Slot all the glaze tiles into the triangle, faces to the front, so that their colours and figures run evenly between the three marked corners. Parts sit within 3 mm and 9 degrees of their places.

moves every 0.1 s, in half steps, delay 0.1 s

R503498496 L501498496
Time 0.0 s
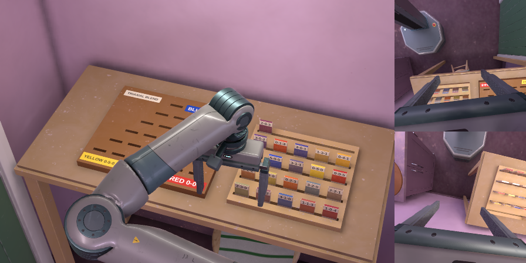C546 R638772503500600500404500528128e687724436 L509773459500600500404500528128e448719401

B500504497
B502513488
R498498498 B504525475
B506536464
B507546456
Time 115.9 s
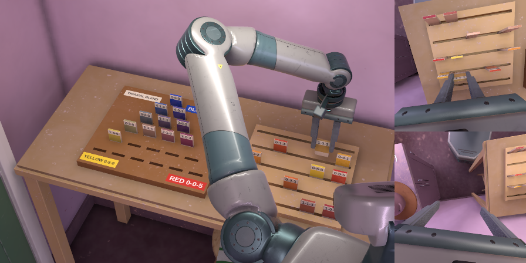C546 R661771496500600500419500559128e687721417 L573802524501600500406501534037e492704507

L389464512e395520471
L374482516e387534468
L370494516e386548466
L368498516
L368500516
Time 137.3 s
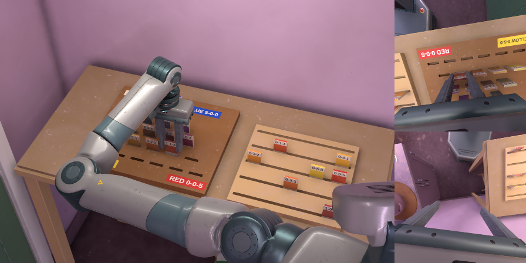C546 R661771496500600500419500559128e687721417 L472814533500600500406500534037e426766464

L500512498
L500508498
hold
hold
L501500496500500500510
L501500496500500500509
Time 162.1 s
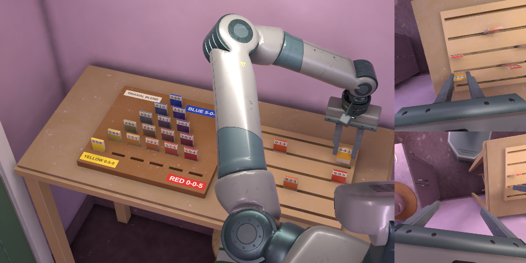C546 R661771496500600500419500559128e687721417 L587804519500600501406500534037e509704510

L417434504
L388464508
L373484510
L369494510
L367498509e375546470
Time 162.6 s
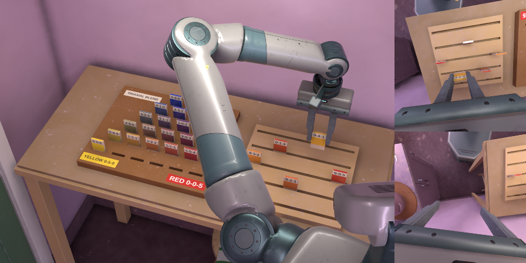C546 R661771496500600500419500559128e686721417 L564796522501600500406501534037e483705505

L370498508e376556464
L367498509
L367498509
L367498509
L367498509
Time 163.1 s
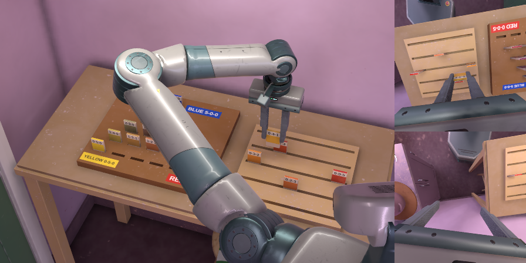C546 R661771496500600500419500559128e687721417 L532796525501600500406501534037e455720494

L367498509
L367498511
L367500511
L367500509
L367498509e459616448
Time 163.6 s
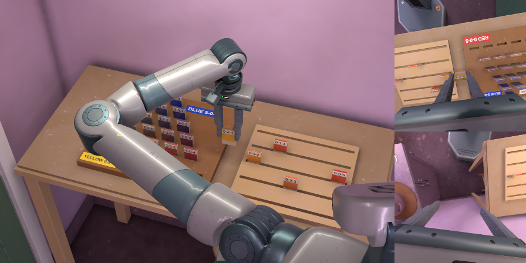C546 R661771496500600500419500559128e687722417 L505796527501600500406501534037e436747481

L365498509e467600447
L365498509e473574450
L367496509e473546450
L371496510e471516451
L371496510e469496451
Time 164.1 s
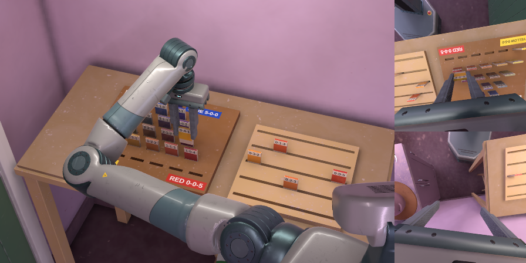C546 R661771496500600500419500559128e687721417 L477796530501600500406501534037e429764468

L369496512e470490453
L367494511e474490456
L367496511e479492463
L369506512e484496469
L375518511e489504476
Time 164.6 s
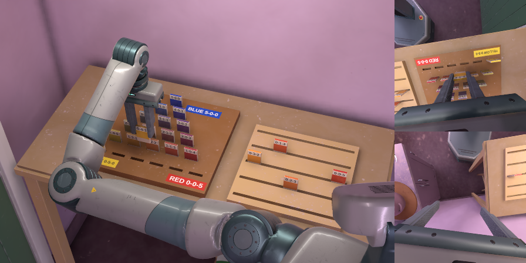C546 R661771496500600500419500559128e687722417 L448797532501600500406501534037e423764459

L402538508e491508479
L434558507e493512479
L465560503
L486548500
L496528499
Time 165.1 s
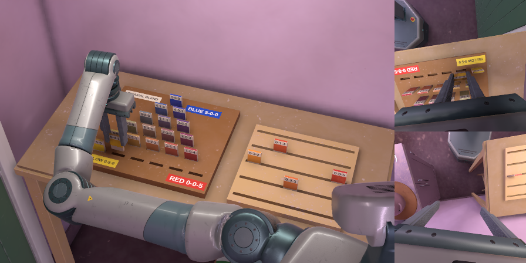C546 R661771496500600500419500559128e687721417 L434808534500600500406500534037e421767454

hold
hold
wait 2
L500500498
L500504498
L500508498
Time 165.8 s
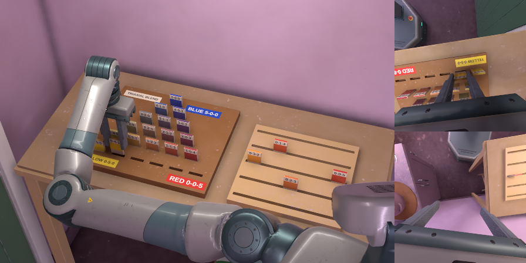C546 R661771496500600500419500559128e687721417 L434811534500600500406500534037e421767453

L500510498
L501512496
L501510496
L503510496
L502510498
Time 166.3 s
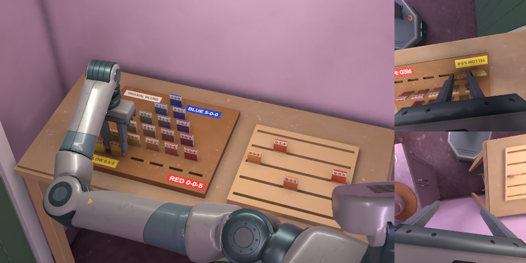C546 R661771496500600500419500559128e687721417 L434814534500600500406500534037e421768452

L500512498
L500508498
hold
hold
hold
L500498498500500500510
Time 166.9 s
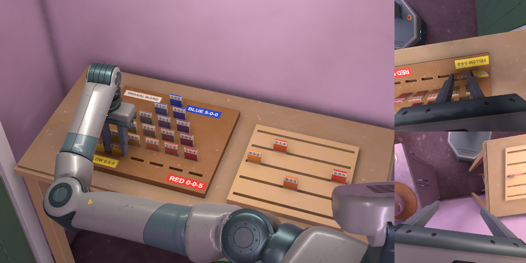C546 R661771496500600500419500559128e687721417 L434815534500600500406500534037e421769452

L500498498500500500509
hold
hold
L501486496
L501464496
L508444497
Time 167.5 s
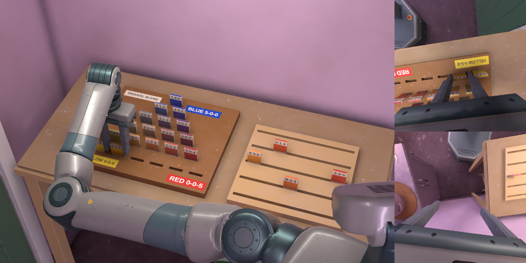C546 R661771496500600500419500559128e687721417 L434813534500600500406500534046e421768453

L521434495
L548440493e505480521
L582456489e505480521
L609472487
L625486486
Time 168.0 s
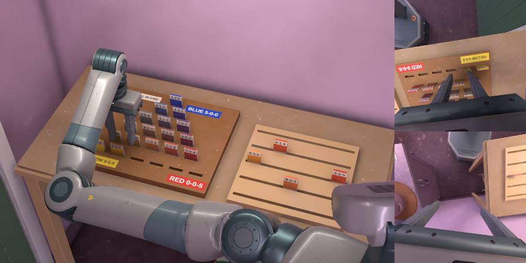C546 R661771496500600500419500559128e687722417 L446802533499600501406499534046e422765457

L630494484
L630498484
L630498482
L632498482
L632498482
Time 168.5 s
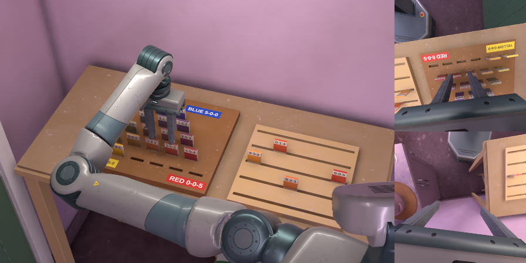C546 R661771496500600500419500559128e687721417 L472802530499600500406499534046e426760465

L632498484
L632498484
L632498484
L632498484
L632496484
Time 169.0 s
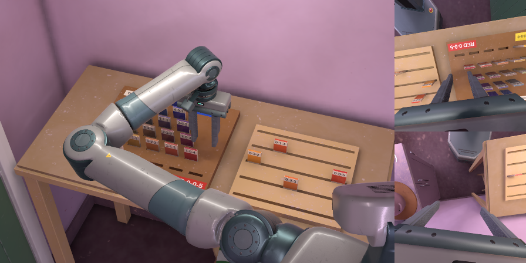C546 R661771496500600500419500559128e687721417 L504802527499600500406499534046e435747480

L627500486
L619504487e570422564
L597510488e563430551
L566516491e548448535
L535516495e529472520
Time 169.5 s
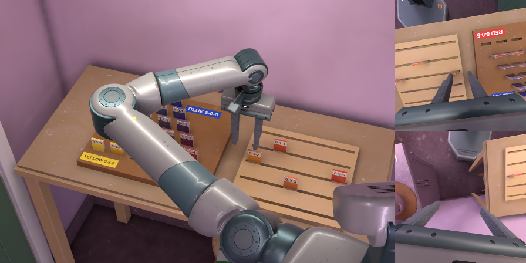C546 R661771496500600500419500559128e687721417 L527804525499600500406499534046e449732492

L515510496e509488507
hold
L502498498500500498500
hold
hold
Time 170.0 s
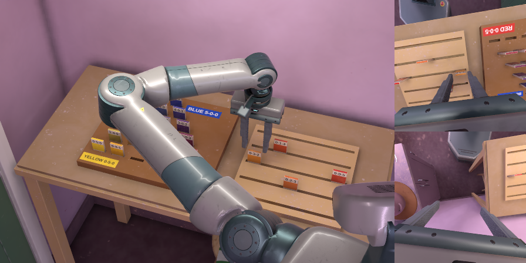C546 R661771496500600500419500559128e687721417 L529805525500600500406500534046e450730493

L500518498
L501540496
L499554496e511494508
L501550496e511494508
L500532498
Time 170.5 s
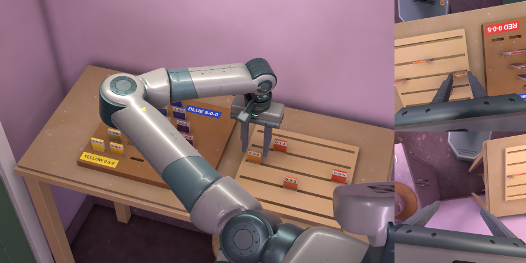C546 R661771496500600500419500559128e687721417 L529813525500600500406500534046e451730494

hold
hold
L500498498500500500483
hold
hold
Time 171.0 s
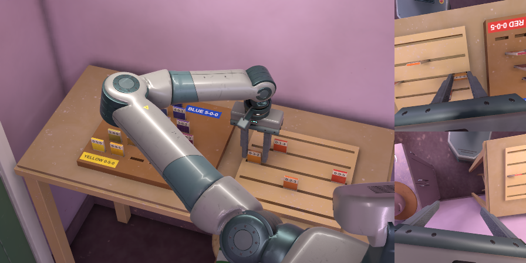C546 R661771496500600500419500559128e687721417 L529816525500600500406500534037e451730494

hold
L501494496502500500491
L501476496
L498452498
L494422497
L482404497
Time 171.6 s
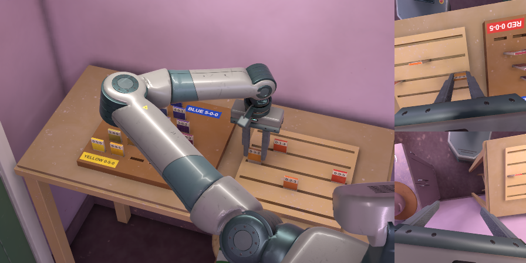C546 R661771496500600500419500559128e687721417 L529811525500600500406500534037e450729493

L454412499
L419432501
L391462503
L376482505
L370496504
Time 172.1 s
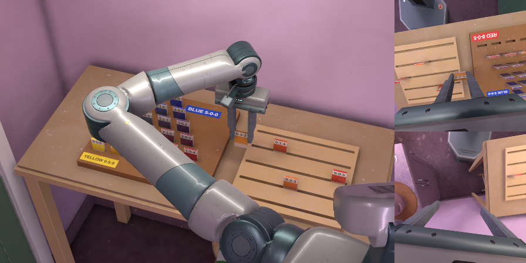C546 R661771496500600500419500559128e686722417 L514796525501600501406501534037e438742483

L370498504e459606446
L370500504e465594445
L368500503e473574448
L366500503e470550443
L366500503e468522443
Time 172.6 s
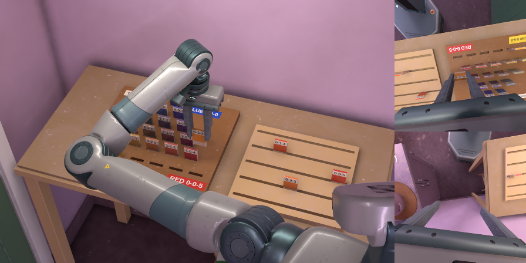C546 R661771496500600500419500559128e687721417 L486796527501600500406501534037e430763470

L366500503e466502443
L368502503e468498443
L372510504e476502454
L382526505e482510459
L413548504
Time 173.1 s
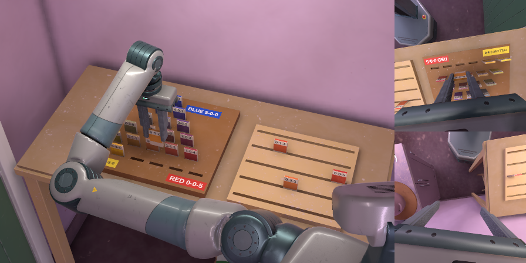C546 R661771496500600500419500559128e687722417 L455798529501600500406501534037e423766458

L445562502
L472560498
L488544498
L496524497
L500508498
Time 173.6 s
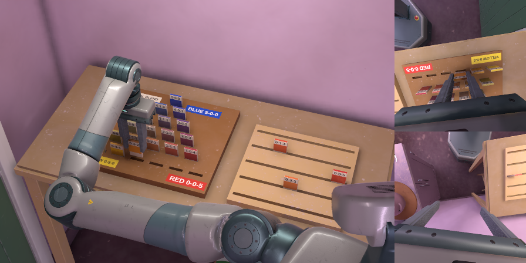C546 R661771496500600500419500559128e687722417 L447809529500600500406500534037e422769452

hold
hold
hold
L500500498
L500504498
L500508498
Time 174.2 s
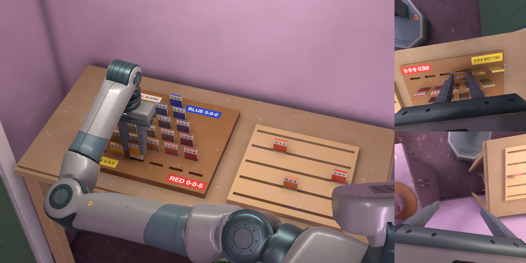C546 R661771496500600500419500559128e687722417 L447810529500600500406500534037e421770452

L500510498
L500510498
L500510498
L500512498
L500512498
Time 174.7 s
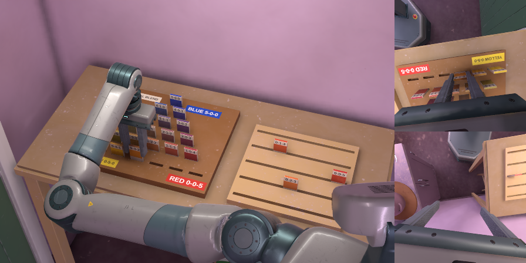C546 R661771496500600500419500559128e687721417 L447814529500600500406500534037e421770452

L501512496
L503510496
hold
L500502498
hold
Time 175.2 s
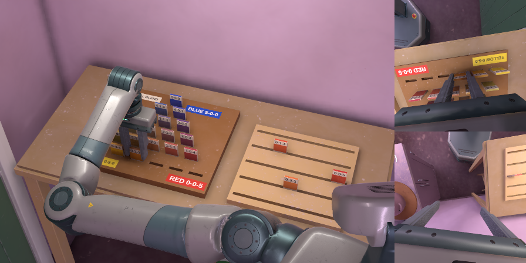C546 R661771496500600500419500559128e687721417 L447815529500600501406500534037e421771451

hold
L500498498
hold
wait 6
L500498498500500500510
L500498498500500500509
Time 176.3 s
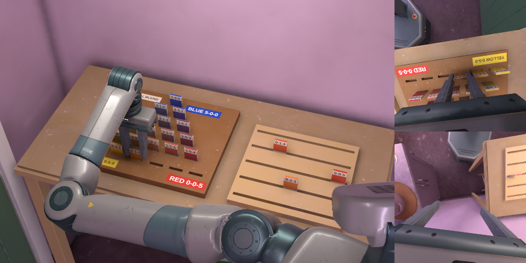C546 R661771496500600500419500559128e687722417 L447815529500600500406500534037e421771451

hold
L501496496
L501492496
L501476496
L503458496
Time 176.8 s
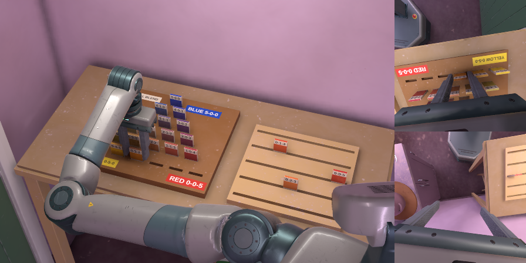C546 R661771496500600500419500559128e687721417 L447815529500600500406500534046e421771452

L513440496
L530436490
L563446481
L595464471
L616480466e508480527
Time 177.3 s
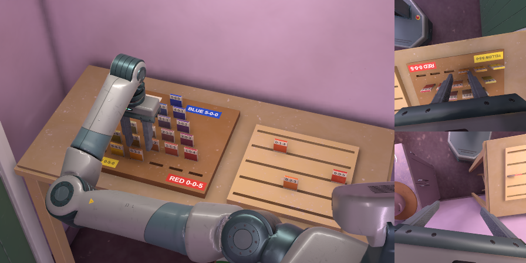C546 R661771496500600500419500559128e687721417 L457803527500600501406500534046e423768456

L624490463e510474532
L627496461e513468538
L627498461e514466542
L627498461e521458551
L627498461
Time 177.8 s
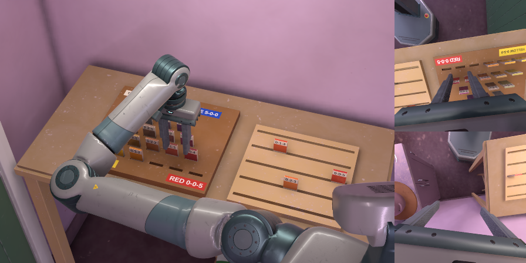C546 R661771496500600500419500559128e687722417 L482802520499600501406499534046e426762464

L629498462
L629498462
L629498462
L629498462
L629498462
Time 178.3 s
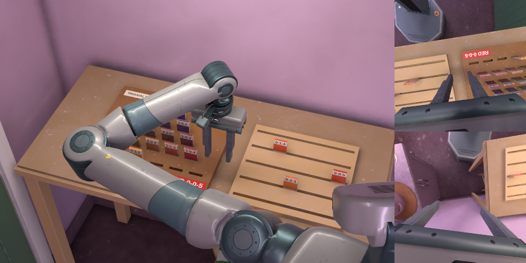C546 R661771496500600500419500559128e687721417 L509802512499600501406499534046e435747480

L629498462
L629500462e592392578
L627500461e605394573
L620502465e612402566
L608506467e611410554
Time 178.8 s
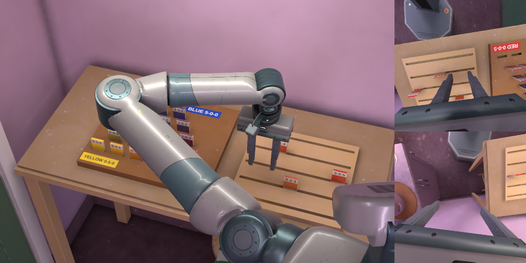C546 R661771496500600500419500559128e686721417 L540802504499600501406499534046e456724497

L580514475e587436539
L551518483e557464524
L523514491
L509508495
hold
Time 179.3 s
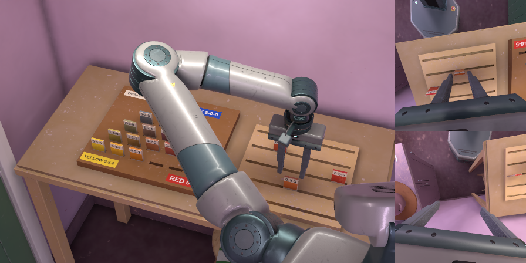C546 R661771496500600500419500559128e686721417 L551805501499600500406499534046e469716502

hold
hold
L502518498e509498505
L502540498e517492508
L500552498e521500511
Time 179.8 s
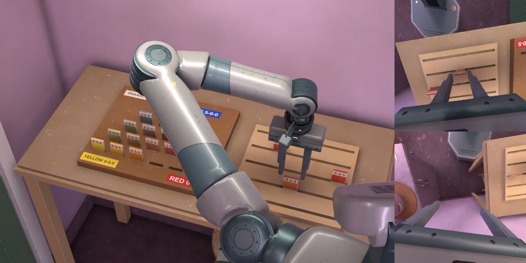C546 R661771496500600500419500559128e686721417 L551809501500600500406500534046e470715503

L500550498e516508512
L501534496e513508510
hold
hold
L500498498500500498483
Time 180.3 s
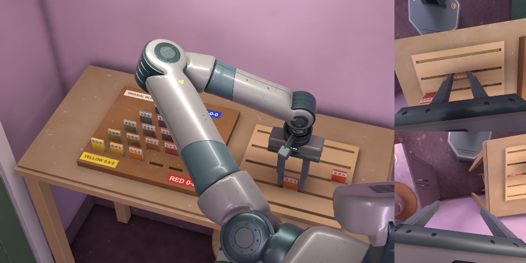C546 R661771496500600500419500559128e686721417 L551816501500600500406500534046e472716504

hold
hold
hold
L500494498
L500476498500500500491
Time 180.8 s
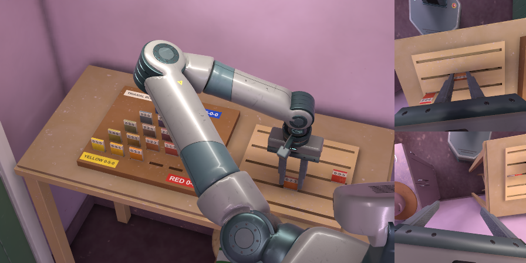C546 R661771496500600500419500559128e686721417 L551815501501600500406501534037e472717504

L498450498
L494422499
L484406502e469476473
L454412508e441500463
L423434515e415534456
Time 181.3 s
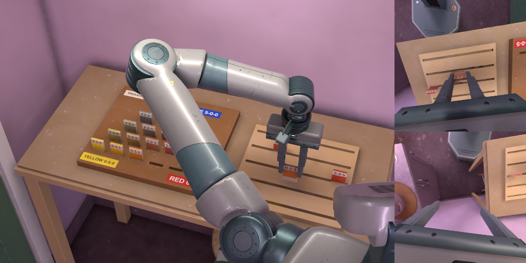C546 R661771496500600500419500559128e686721417 L548800502501600500406501534037e464713499

L396462524e396572449
L381482527e397600445
L375494529
L373500528
L372500530
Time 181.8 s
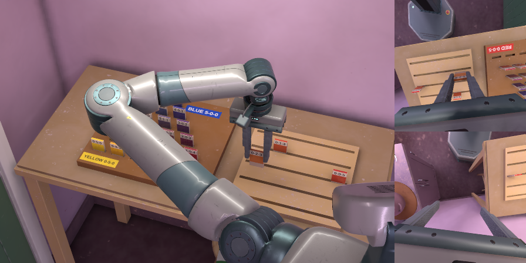C546 R661771496500600500419500559128e686721417 L520795509502600500406502534037e440737485

L373502528
L372502530
L374502531e473598448
L377500529e471560445
L381498526e466524443
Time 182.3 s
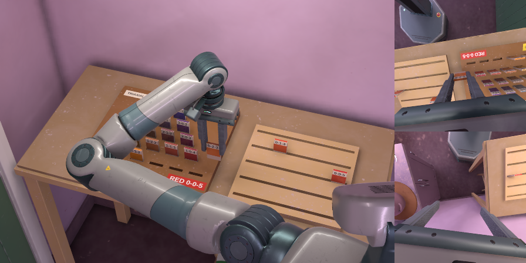C546 R661771496500600500419500559128e687722417 L493796516502600499406503534037e431764472

L381498526501498504500e467506445
L377498529e467492447
L376508531e471496449
L381522529
L406542523
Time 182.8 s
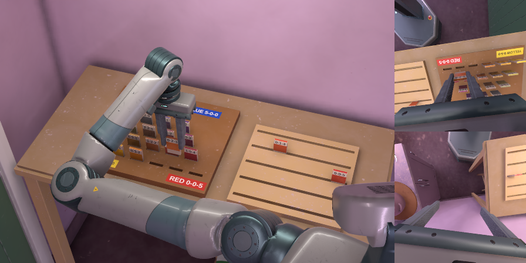C546 R661771496500600500419500559128e687722417 L469798522502600499406502534037e424766459

L437560513
L469562508
L488550502
L496530499
hold
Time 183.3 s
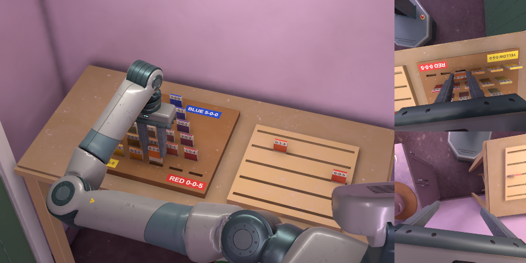C546 R661771496500600500419500559128e687722417 L461810524501600500406501533037e422770454

hold
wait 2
L500500498
L500504498
L500510498
L500512498
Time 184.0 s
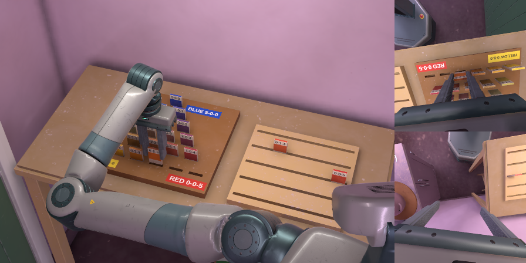C546 R661771496500600500419500559128e687722417 L461811524501600500406501533037e422771453

L500512498
L500510498
L501510496
L501510496
L501510496
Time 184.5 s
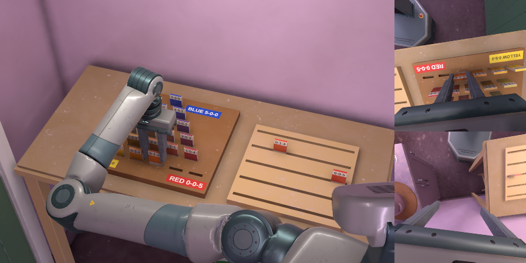C546 R661771496500600500419500559128e687722417 L461814524501600500406501533037e422772453

L500510498
hold
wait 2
L500498498
hold
hold
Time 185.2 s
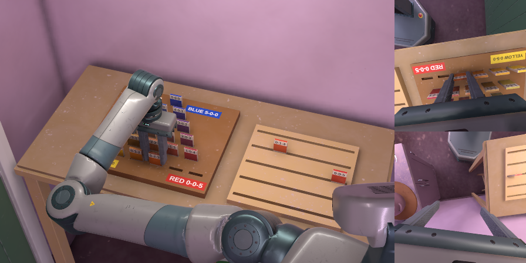C546 R661771496500600500419500559128e686722417 L461815524501600500406501533037e422772452

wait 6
L500498498500500500510
L500498498500500500509
hold
L501496496
L501486496
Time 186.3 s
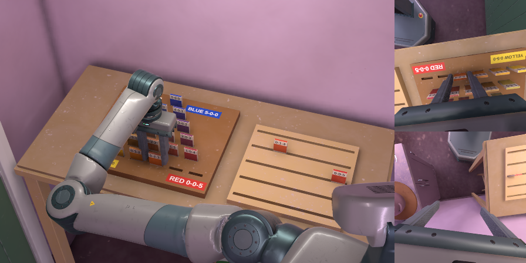C546 R661771496500600500419500559128e687722417 L461815524501600500406501533046e422772452

L500468498
L508448499
L520436501
L548438503
L584454506
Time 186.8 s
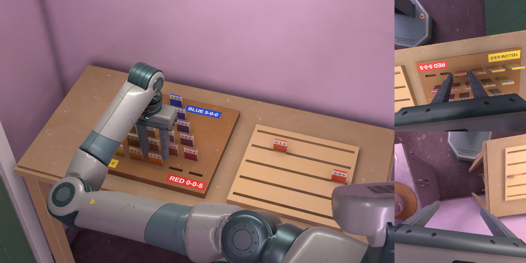C546 R661771496500600500419500559128e687722417 L463807525501600500406501533046e423769457

L612472508
L628486510
L632494511
L634498511
L634498511
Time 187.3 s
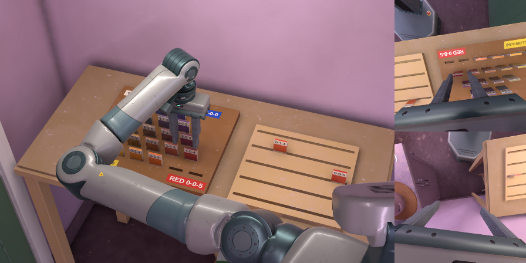C546 R661771496500600500419500559128e687722417 L488802527500600500406500533046e430755473

L634498511
L635498513
L636498511
L636498511
L634498513e603402573
